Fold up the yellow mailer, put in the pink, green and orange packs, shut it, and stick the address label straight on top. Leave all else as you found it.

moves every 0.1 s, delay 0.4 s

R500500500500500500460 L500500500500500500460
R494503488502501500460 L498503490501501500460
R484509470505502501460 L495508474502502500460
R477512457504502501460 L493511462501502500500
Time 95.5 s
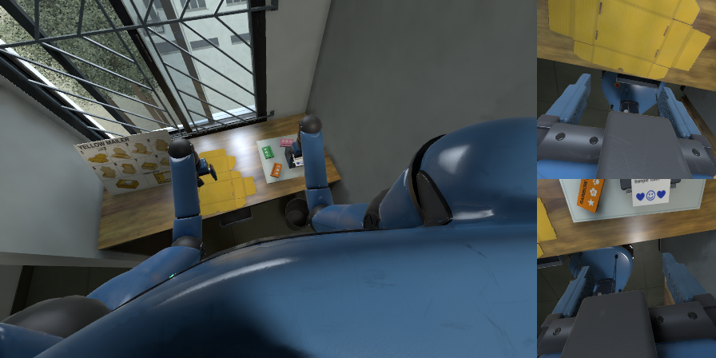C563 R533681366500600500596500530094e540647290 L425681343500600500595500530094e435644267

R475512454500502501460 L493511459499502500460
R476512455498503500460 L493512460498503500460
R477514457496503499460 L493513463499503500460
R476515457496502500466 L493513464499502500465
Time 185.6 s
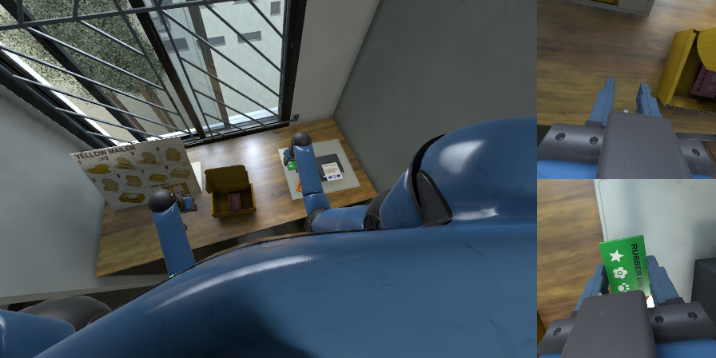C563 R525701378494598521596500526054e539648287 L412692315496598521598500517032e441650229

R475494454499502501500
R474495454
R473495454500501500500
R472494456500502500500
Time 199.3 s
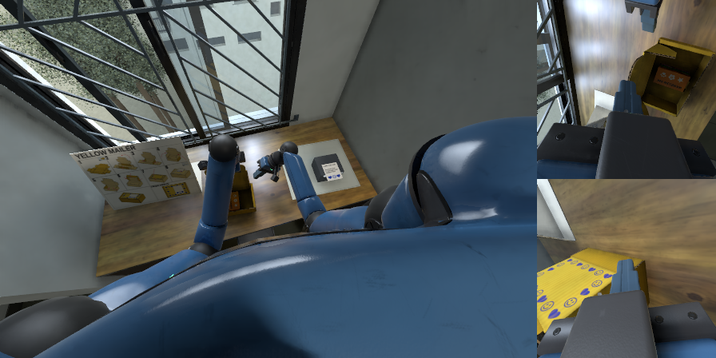C562 R479698356436576490575565512000e537648285 L463655348496593536515536408000e448645264

R495505496 L503507480
R499501499 L503509480
L503511482
L502513484
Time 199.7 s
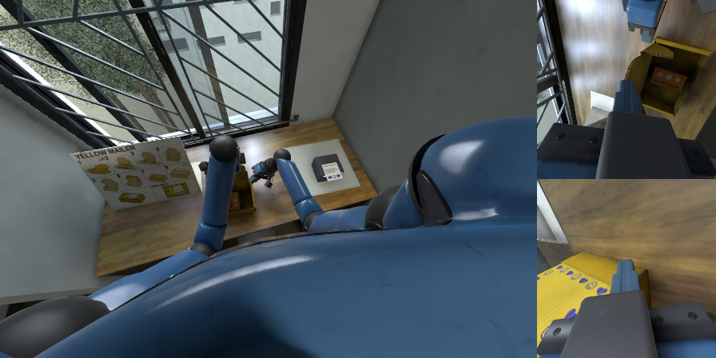C563 R472707353436576490575565512000e536648284 L463658346496594533515533407000e447646262

L502516483497500500500
L502520484
L502523487
L501523491
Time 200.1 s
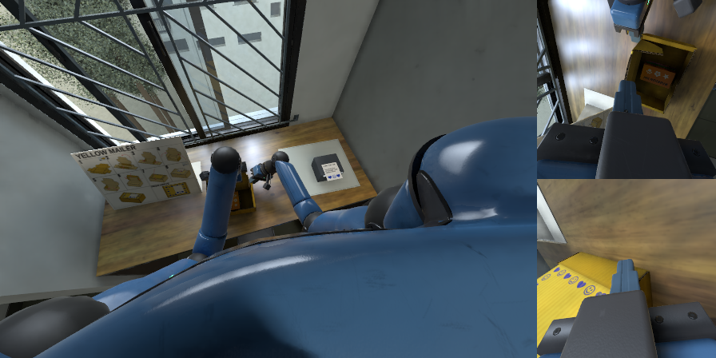C562 R471708353436576491575564512000e535649285 L465659339495594533515534407000e446648257

L501523493
L501523494
R500500500 L501522495
L500515497
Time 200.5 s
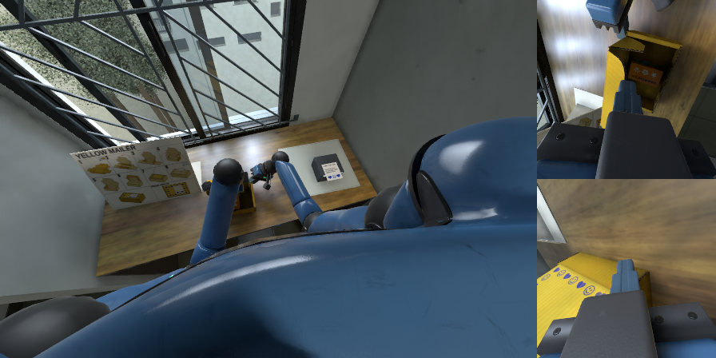C562 R471709353436576490575564512000e535649285 L466664332495595532515532406000e444649249

L499489502
L498464509501500500500
L497455519505500499500
L496459527507500498540
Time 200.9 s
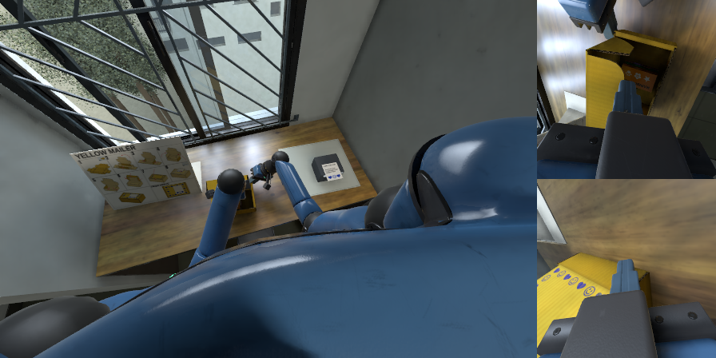C562 R471709352436576490576564512000e535648284 L466673329495595531515531406000e442650243

L495475530503500499540
L494492530498500501540
L495501530496500502540
L495502528496500501540
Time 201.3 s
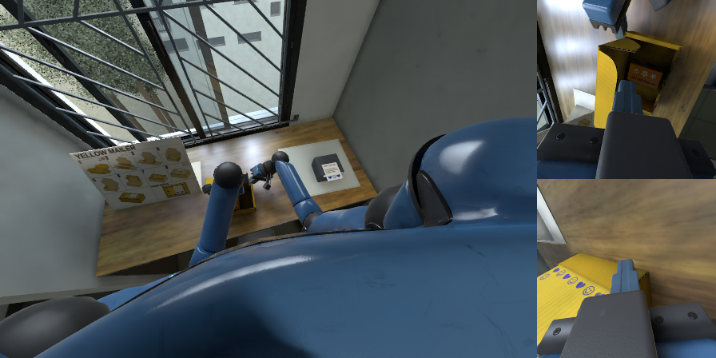C562 R471709352436576490576564512000e535648284 L466665331496594533515533407000e445649249

L497501517498500500530
hold
hold
L500499499
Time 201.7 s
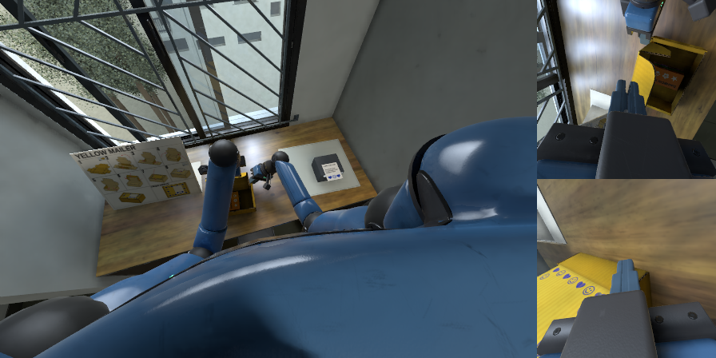C562 R471709352436576490576564512000e535648284 L463657346496594534515534407012e448646262

hold
hold
hold
L502508490498500500500
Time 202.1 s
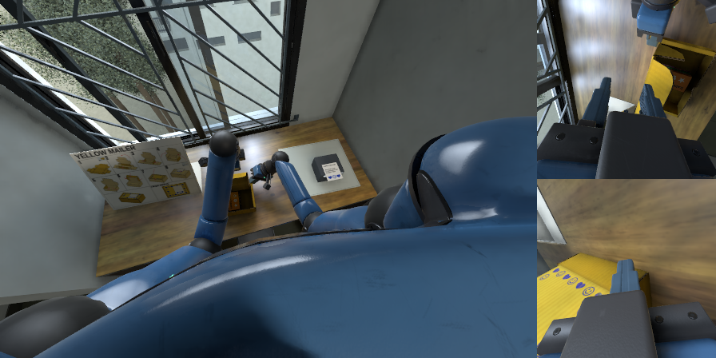C563 R471709352436576490576564512000e535648284 L463657350496595532515532407042e448644266

L503515478496500500500
L504516472497500499500
L504515471498500499500
L503514479497500500500
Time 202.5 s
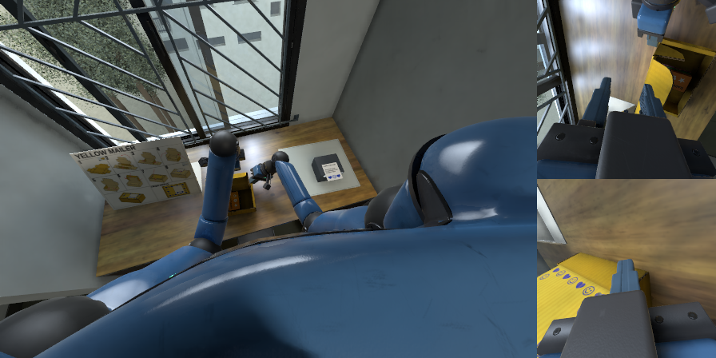C563 R471709352436576490576564512000e535648284 L463657351496595532515532407042e448644266

L502514488
L502518493
L502523493499500500500
L502524488
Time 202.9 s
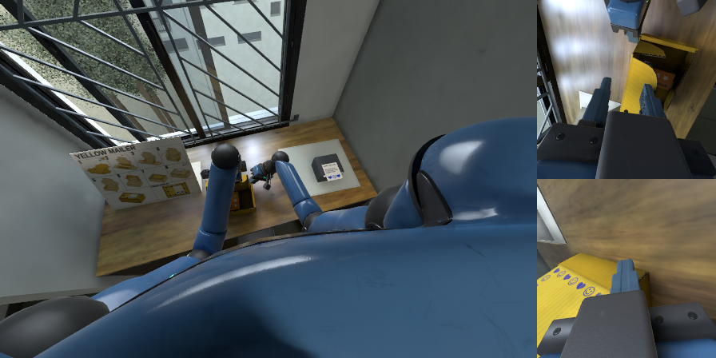C562 R471709352436576490575564512000e535648284 L464663340496596528515528405042e446647257

L503524483
L503526482
L503528485501500501496
L502525491506500502500
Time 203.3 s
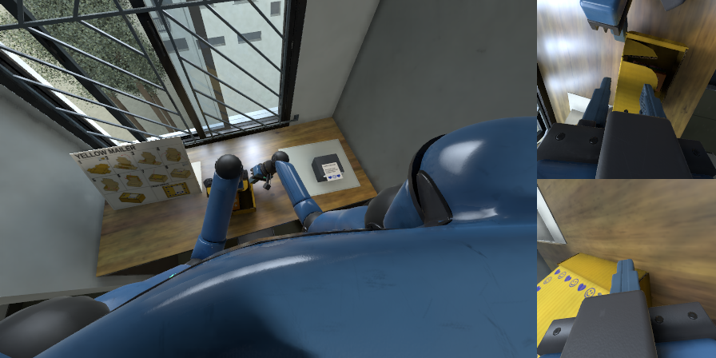C563 R471709352436576490576564512000e535648284 L465670336496597526515526405042e445649251

L500520497511500502500
L500516499515500502500
L500515499515500503500
L500514499510500502500
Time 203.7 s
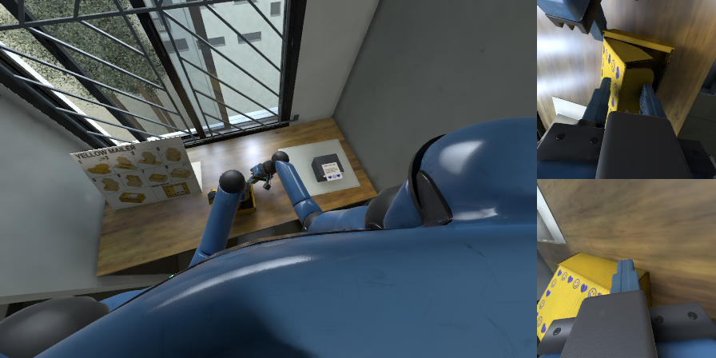C562 R471709353436576490576564512000e535649285 L466682328496597526515526405042e442650242

L500514498504500500504
L500513498500500500500
L500510498497500500507
L500508499493500499500
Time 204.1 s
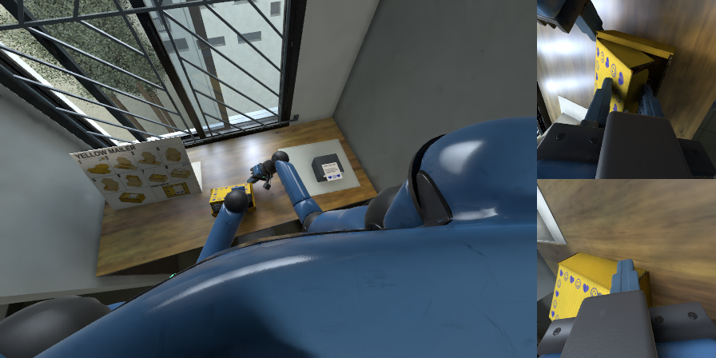C562 R471709353436576490575564512000e535648285 L466689326493591541514542410038e437650230

L500508498490500498512
L501507496488500498500
L501505495487500498500
L501505495485500498500
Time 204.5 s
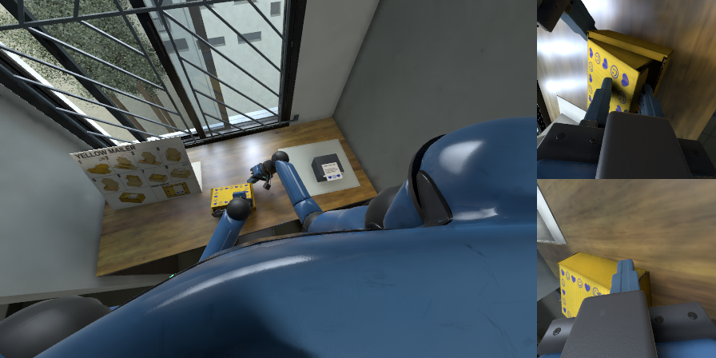C562 R471709353436576491575564512000e535648285 L467694325492589545514546412043e436650227

L501504496484500497500
L500504498484500497500
L500505499484500497500
L500507500486500498500
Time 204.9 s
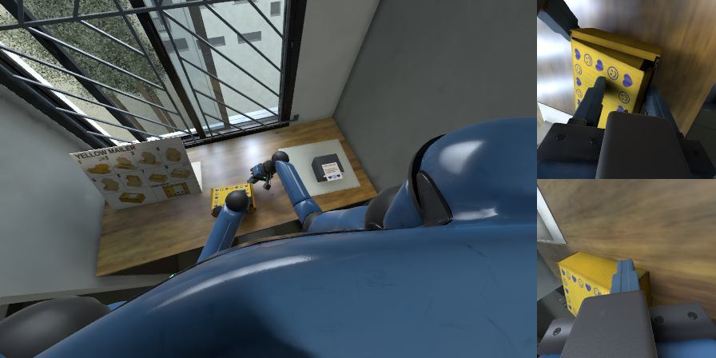C562 R471709352436576490576564512000e535648284 L467697323495595530515530406056e439651233

L500507500488500498500
L500504500493500499500
hold
hold
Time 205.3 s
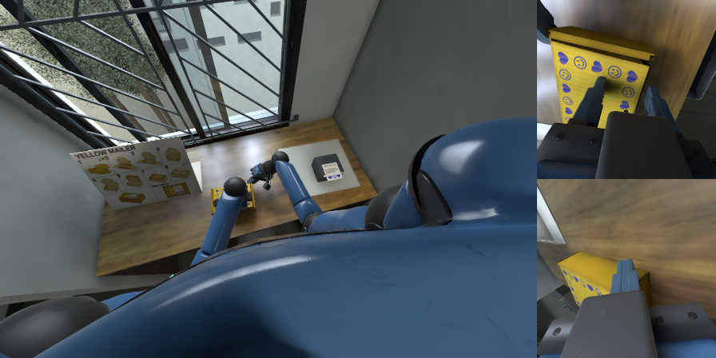C562 R471709352436576490576564512000e535649284 L467699322499600506515506401055e442650243

R507491503 L492492501501500494500
R514482506 L483481503503500488500
R517479506 L472484505504500486500
R517479505501499499534 L464494506504501486500
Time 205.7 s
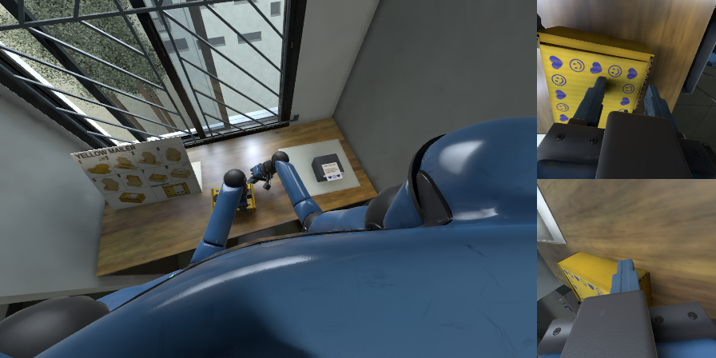C562 R471709352436576490576564512000e535649285 L467700322501600495515495401055e444649249

R520480504504494497500 L460499506504500487500
R525480504508489494500 L460499507504500487500
R527480504510486493500 L460499507504500487500
R528481503510485493500 L463500506503500488500
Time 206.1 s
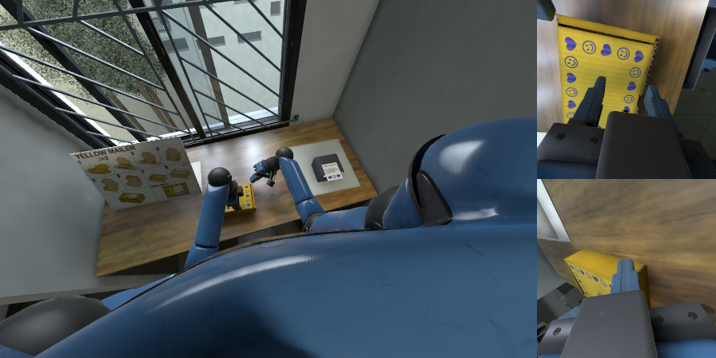C563 R476702354436576491575564512000e537649283 L460695323515599499515497401055e441650245

R529484502510485492500 L477510503502500493500
R531487501510486492500 L492518501501500498500
R533491499510486493500 L500514500
R535496498510486493500
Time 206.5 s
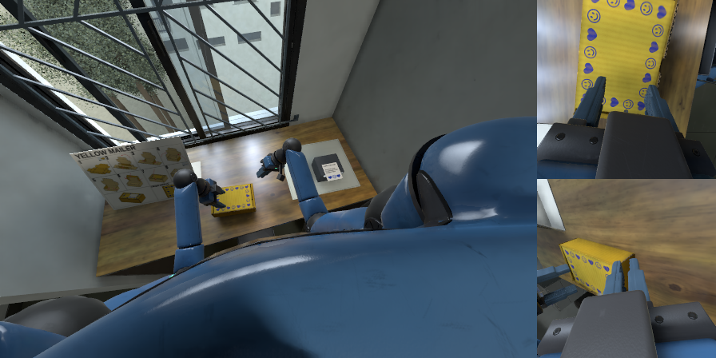C562 R487693356443582491577557529018e538649284 L442695326536593504514499401055e437650246

R535500497510485493500
R534502497510485492500
R534502497510486492500
R534502498510486493500
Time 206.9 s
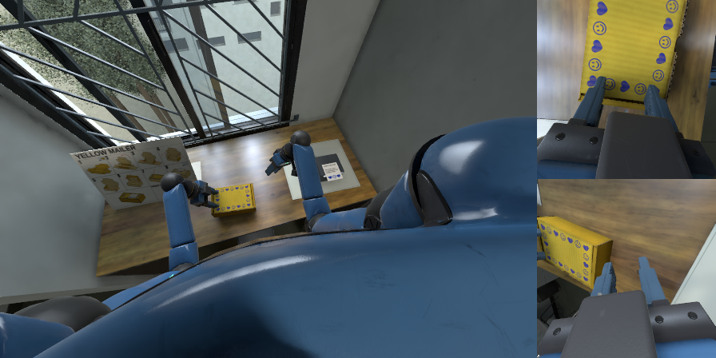C562 R500687356455589493574542553034e540649283 L436699328542590506514501401055e435650248

R535502497511486493500
R535501497511486492500
R534501497510486492500
R534502498510486493500
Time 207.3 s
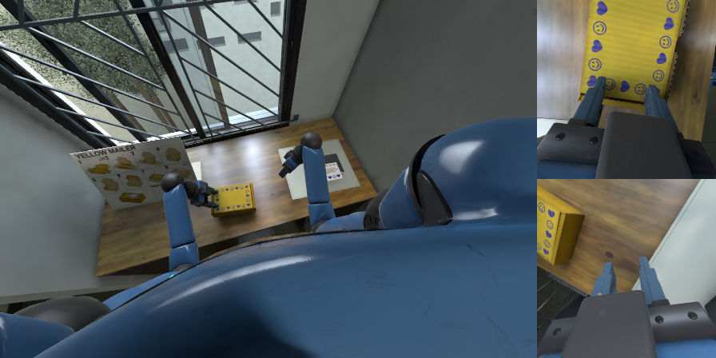C562 R514687355465594498565526572034e541650278 L436699328542591507514501401055e435650247

R534502499510486493500
R534501498510486492500
R534500498511486492500
R533501498510486492500
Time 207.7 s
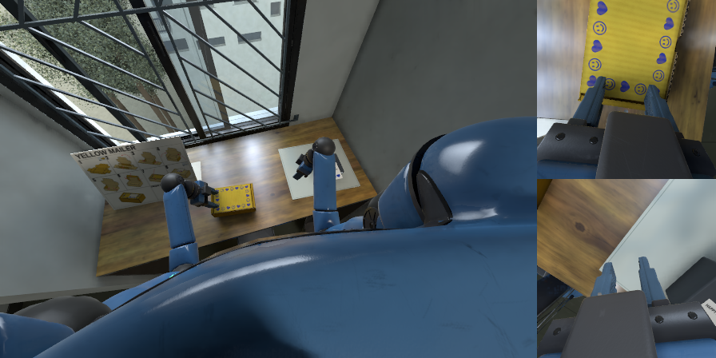C562 R531688353476597508547505588034e542650271 L436699328542591507514501401055e435650248

R533501498510486492500
R534501498510486493500
R534500498510486493500
R533500498511486492500
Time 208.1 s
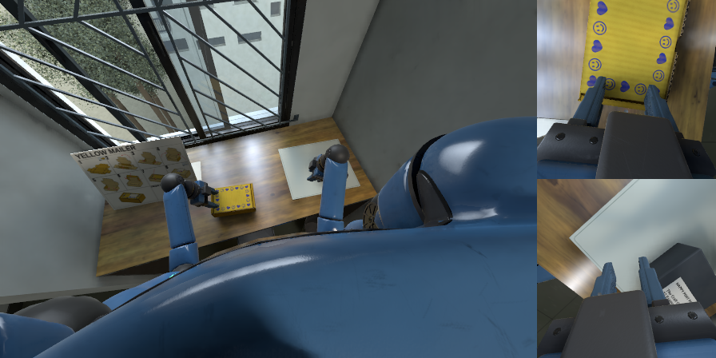C562 R545688352483597517529488595034e542651265 L436699328542591507514501401055e435650248

R532500498511486492500
R530500498509488493500
R519500499506493496500
R506500501502497498500
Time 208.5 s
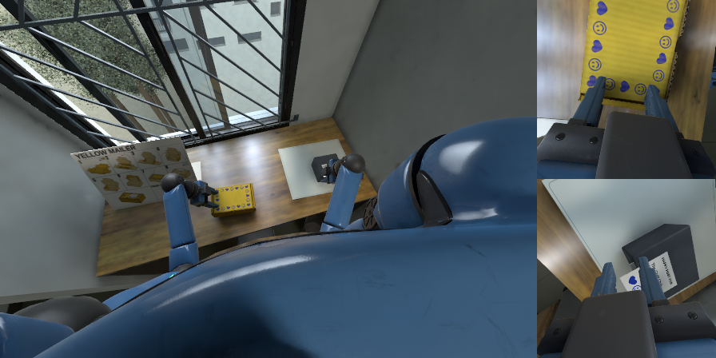C562 R562688350489595531502469595034e539650260 L436699328542591507514501401055e435650248

hold
hold
hold
hold
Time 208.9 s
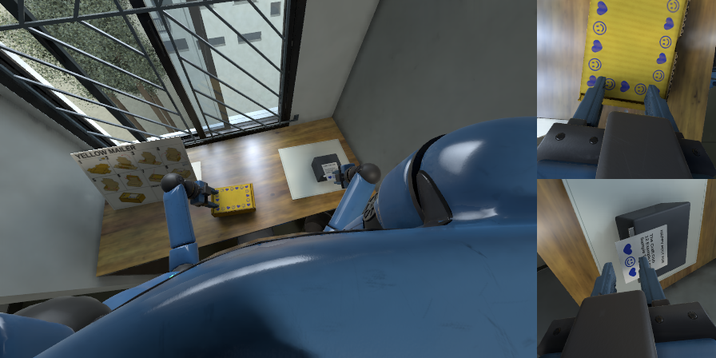C562 R574688349491590542483457589034e537650259 L436699328542591507514501401055e435650248

R500512508
R500522514
R499515512500499500500
R499501508
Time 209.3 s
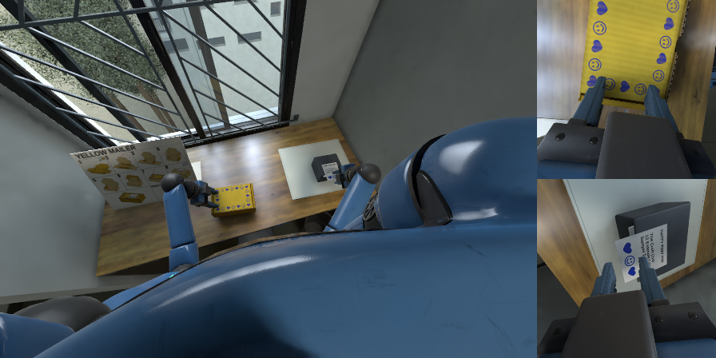C562 R574688349491591541482458589034e537650259 L436699328542591507514501401055e435650248

R499490505
R499485504
R499490504
hold
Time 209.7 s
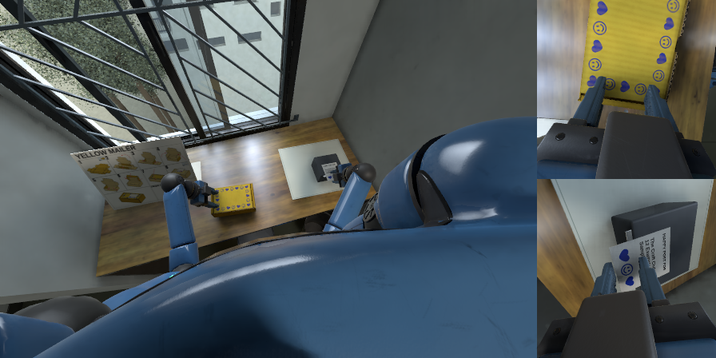C562 R574694353491591541482458589034e539650261 L436699328542591507514501401055e435650247

hold
R500500501500500500466
hold
hold
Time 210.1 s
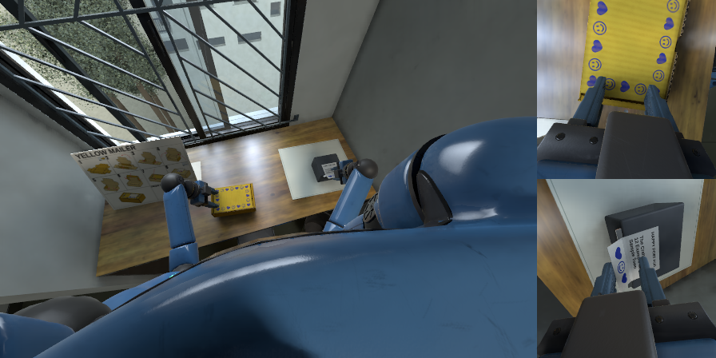C562 R574690355491591541482458589034e540650262 L436699328542591507514501401055e435650248

hold
hold
hold
hold
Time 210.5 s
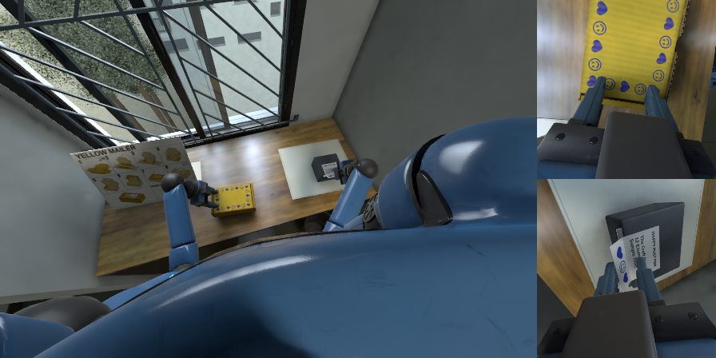C562 R574690355491591541482458589028e540650263 L436699328542591507514501401055e435650248

hold
R498497507
R497489511
R497481515
R497476516
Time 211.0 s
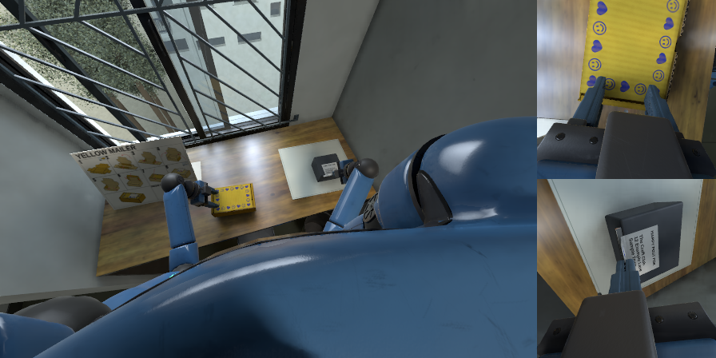C562 R574689355492591541482458589000e540651263 L436699328542591507514502401055e435650248

R496470515
R493468511
R476479502
R458492492500501501500
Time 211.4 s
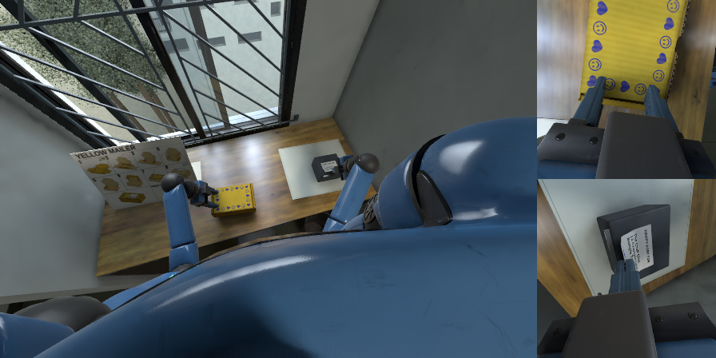C562 R573686357491591541482458589000e541651266 L436699328542591507514501401055e435650247

R449498487
R448498487
R449499487500501500500
R449500487
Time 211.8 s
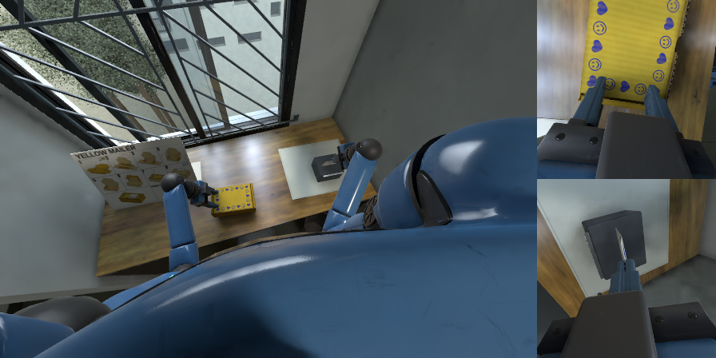C562 R570673363492591542482457589000e544650271 L436699328542591507514501401055e435650248

R448502488
R448504488500500501500
R449505487500501501500
R449505487
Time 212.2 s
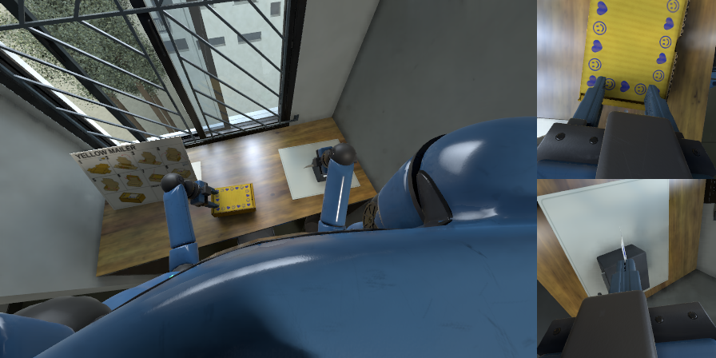C562 R546671357492591542483458589000e541650260 L436699328542591507514501401055e435650248

R448506488
R448506488
R448506488500501501500
R448506488
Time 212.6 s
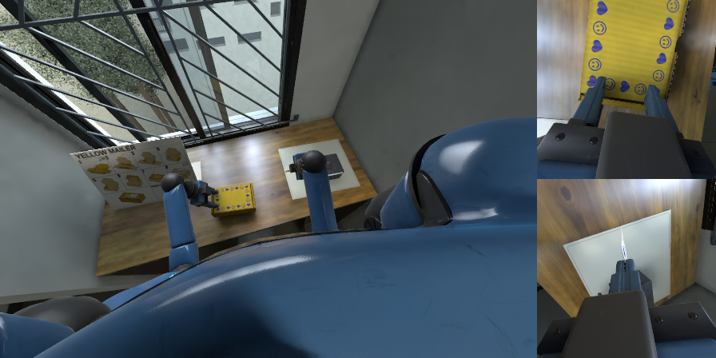C562 R523673351493590542485457589000e545650255 L436699328542591507514501401055e435650248

R448506488499500500500
R448506487499500500500
R448505487
R449505488499501501500
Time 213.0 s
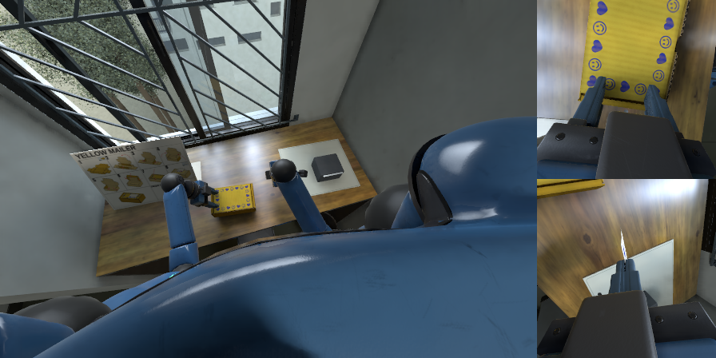C562 R500675346493590542486457589000e547650260 L436699328542591507514501401055e435650248

R448506488
R452505489
R470503493500500500500
R490501498
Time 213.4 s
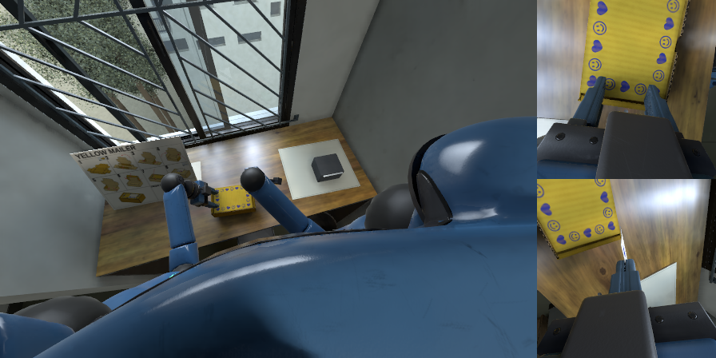C562 R477677340494590542486457589000e540651268 L436699328542591507514501401055e435650248

hold
hold
hold
hold
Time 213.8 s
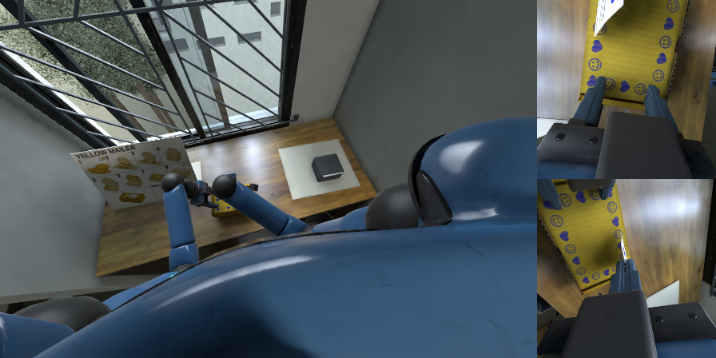C562 R459679336494590542487457590000e529649274 L436699328542591507514501401055e435650248

hold
R499501502
hold
R500500501
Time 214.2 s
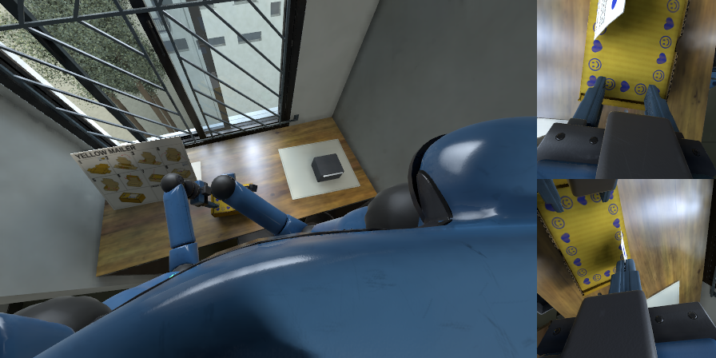C562 R458679335494591542487457590000e528649274 L436699328542591507514501401055e435650248

hold
hold
R499507500
R499513499500499500500
R500515494
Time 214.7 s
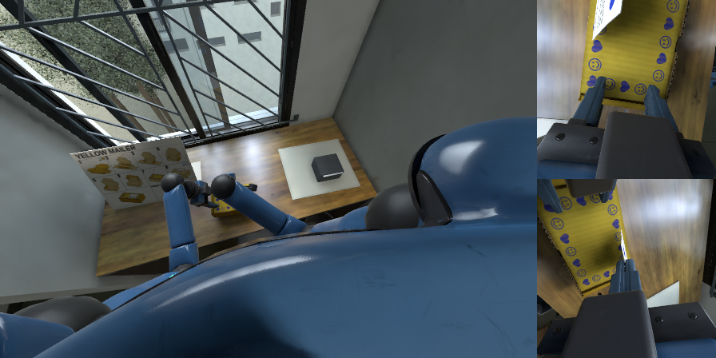C562 R458679336494591542487457590000e528649274 L436699328542591507514501401055e435650248

R502516488
R503516485
R502517484
R502518485
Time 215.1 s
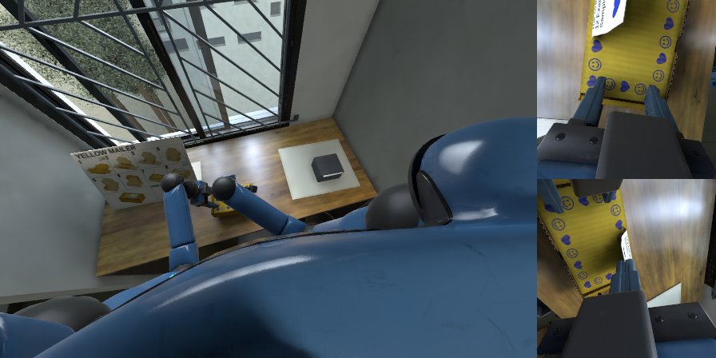C562 R458682335494590542487457590000e529649274 L436699328542591507514501401055e435650248

R502518487
R502515492
R501511495499500500520
hold
